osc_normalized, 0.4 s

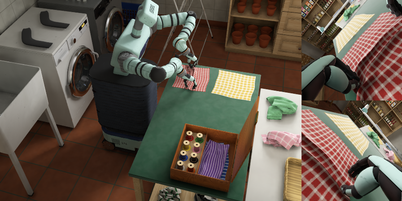R 508 -112 12, 2 1 -100, 100 1 2, 31, tips 13 19 104, 18 62 105, 3 62 105. L 480 91 12, 1 0 -100, -100 -1 -1, 0, tips 12 -30 104, 18 -35 103, 2 -38 105. Base. Camera 848 -1801 1550, -25 68 -69, 95 30 -5

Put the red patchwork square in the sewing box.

[-0.001, 0.001, 0.018, 0.000, 0.000, 0.000, 0.18, 0.003, 0.044, -0.008, 0.000, -0.015, -0.003, 0.000, -0.020, -0.005, -0.003, -0.001, 0.019, 0.000, 0.000, 0.000, 1.00, -0.009, 0.045, 0.014, 0.009, -0.048, 0.022, -0.004, -0.037, 0.013, 0.000, 0.000, 0.000]
